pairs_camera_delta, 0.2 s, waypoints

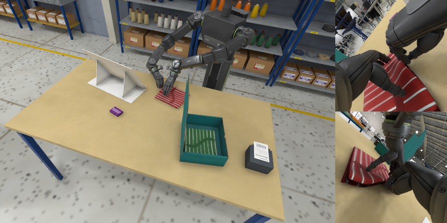R -44 -188 1383, 17 93 33, 43 23 -87, 0, tips 9 34 103, 18 35 102, 3 42 105, -11 42 102, -23 44 92. L -3 -160 1373, -8 71 70, 54 -56 63, 81, tips 14 10 103, 18 -89 104, 4 -91 105, -11 -90 102, -24 -88 86. Base. Camera 906, 7 -69 -72

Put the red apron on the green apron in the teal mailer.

R: position x=+3 y=+2 z=+0 rotation rx=+0.0 ry=+0.0 rz=-0.2 thumb thumb_x=+0 thumb_y=+1 thumb_z=+0 index index_x=+2 index_y=+7 index_z=+3 middle middle_x=+0 middle_y=+1 middle_z=+0 ring ring_x=+0 ring_y=+1 ring_z=+0 little little_x=+0 little_y=+0 little_z=+0 | L: position x=+0 y=+2 z=+3 rotation rx=+0.2 ry=-0.1 rz=-0.1 thumb thumb_x=+6 thumb_y=-2 thumb_z=+0 index index_x=+0 index_y=+0 index_z=+0 middle middle_x=+1 middle_y=+5 middle_z=+0 little little_x=+0 little_y=+0 little_z=+0 | base forward=+0 left=+0 turn_left=+0.0
